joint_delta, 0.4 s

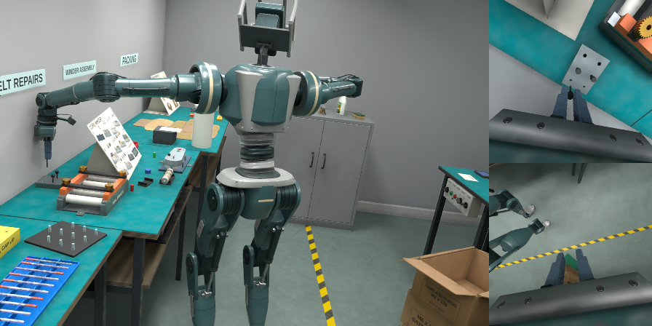R joints 113 76 -110 129 -85 88 -8, 339 -299 245, 0 0 -100, 87 -50 0, 22. L joints 46 87 -68 55 -79 71 -130, 307 715 109, 0 1 -100, -99 11 0, 12. Torso joints 457. Base. Camera -1367 730 644, 85 -43 -30, -42 -90 12

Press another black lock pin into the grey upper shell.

L562533563609431607615496 B500500500
